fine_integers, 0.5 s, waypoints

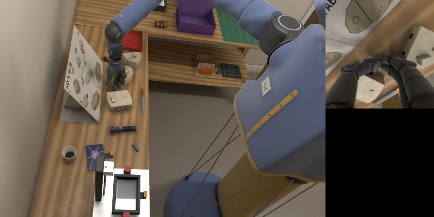R 660 -485 40, -5 -1 -100, -72 -69 4, 2, tips 0 -13 177, 15 9 177, -15 13 178. Base. Camera 722 578 1290, -20 -58 -79, -98 9 18
66041,-48511,3979,28625,-12248,-736,192,0,-1349,17652,1517,856,17719,-1517,1331,17825,0,0,0

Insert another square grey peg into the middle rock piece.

65787,-47057,4030,28640,-12196,-740,0,0,-1030,17535,1517,865,17715,-1517,922,17682,-5,-14,-13
